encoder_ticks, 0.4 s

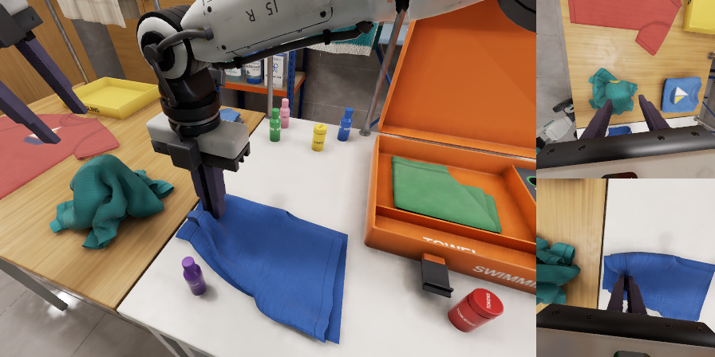R joints 126 -6 -121 77 -45 71 89, 444 61 853, 0 0 -100, -43 -90 0, 8. L joints 129 46 -111 80 113 -90 -74, 538 291 982, 19 -9 -98, 94 -26 20, 60. Torso joints 202. Base. Head -5 42. Camera 153 -7 1178, 74 -7 -67, -9 -100 0
3477,1982,667,2921,1541,2852,3065,8,3515,2574,781,2963,3335,1021,1208,60,202,0,0,2048,1991,2527

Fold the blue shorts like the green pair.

3539,2058,686,2999,1554,2879,3065,7,3515,2574,781,2964,3335,1021,1208,60,202,0,0,2048,1991,2526
